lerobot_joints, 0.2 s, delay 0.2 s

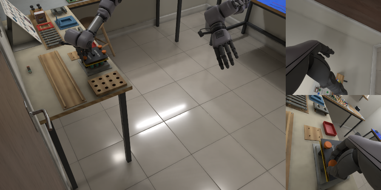R joints 20 13 48 1 -104 162, 352 -453 899, 0 -1 -100, -99 -17 0, 18, tips 16 30 124, 22 60 125, 5 65 126, -12 43 56, -28 40 51. L joints -10 20 122 159 57 -169, 480 331 1119, 34 53 -78, -92 2 -39, 96, tips 15 12 123, 26 -105 124, 5 -106 125, -16 -106 122, -40 -102 103. Torso joints 699. Base. Camera 1427 305 1778, -68 -25 -69, -32 95 -2
{"right_j1.pos": 20.1, "right_j2.pos": 13.5, "right_j3.pos": 48.3, "right_j4.pos": 1.4, "right_j5.pos": -104.4, "right_j6.pos": 161.8, "right_grip.pos": 19, "right_thumb_x.pos": 15.6, "right_thumb_y.pos": 29.6, "right_thumb_z.pos": 124.3, "right_index_x.pos": 21.6, "right_index_y.pos": 60.5, "right_index_z.pos": 124.9, "right_middle_x.pos": 5.0, "right_middle_y.pos": 64.9, "right_middle_z.pos": 126.0, "right_ring_x.pos": -11.8, "right_ring_y.pos": 43.1, "right_ring_z.pos": 55.9, "right_little_x.pos": -27.7, "right_little_y.pos": 40.0, "right_little_z.pos": 50.9, "left_j1.pos": -10.0, "left_j2.pos": 19.8, "left_j3.pos": 122.1, "left_j4.pos": 158.7, "left_j5.pos": 56.5, "left_j6.pos": -169.3, "left_grip.pos": 100, "left_thumb_x.pos": 15.0, "left_thumb_y.pos": 12.0, "left_thumb_z.pos": 123.1, "left_index_x.pos": 25.9, "left_index_y.pos": -105.4, "left_index_z.pos": 124.4, "left_middle_x.pos": 5.0, "left_middle_y.pos": -106.2, "left_middle_z.pos": 125.3, "left_ring_x.pos": -16.1, "left_ring_y.pos": -106.3, "left_ring_z.pos": 121.7, "left_little_x.pos": -39.7, "left_little_y.pos": -102.0, "left_little_z.pos": 103.2, "t1.pos": 698.9, "forward.pos": 0.0, "left.pos": 0.0, "turn_left.pos": 0.0}

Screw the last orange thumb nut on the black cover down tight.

{"right_j1.pos": 20.2, "right_j2.pos": 13.3, "right_j3.pos": 48.3, "right_j4.pos": 1.9, "right_j5.pos": -104.9, "right_j6.pos": 162.0, "right_grip.pos": 23, "right_thumb_x.pos": 15.6, "right_thumb_y.pos": 26.4, "right_thumb_z.pos": 123.8, "right_index_x.pos": 21.9, "right_index_y.pos": 63.6, "right_index_z.pos": 124.8, "right_middle_x.pos": 5.0, "right_middle_y.pos": 67.8, "right_middle_z.pos": 125.3, "right_ring_x.pos": -11.7, "right_ring_y.pos": 43.2, "right_ring_z.pos": 56.0, "right_little_x.pos": -27.3, "right_little_y.pos": 39.4, "right_little_z.pos": 51.4, "left_j1.pos": -9.9, "left_j2.pos": 19.9, "left_j3.pos": 122.1, "left_j4.pos": 158.7, "left_j5.pos": 56.5, "left_j6.pos": -169.3, "left_grip.pos": 100, "left_thumb_x.pos": 15.0, "left_thumb_y.pos": 11.9, "left_thumb_z.pos": 123.1, "left_index_x.pos": 25.9, "left_index_y.pos": -105.4, "left_index_z.pos": 124.4, "left_middle_x.pos": 5.0, "left_middle_y.pos": -106.2, "left_middle_z.pos": 125.3, "left_ring_x.pos": -16.1, "left_ring_y.pos": -106.3, "left_ring_z.pos": 121.7, "left_little_x.pos": -39.7, "left_little_y.pos": -102.0, "left_little_z.pos": 103.2, "t1.pos": 698.9, "forward.pos": 0.1, "left.pos": 0.0, "turn_left.pos": 0.0}
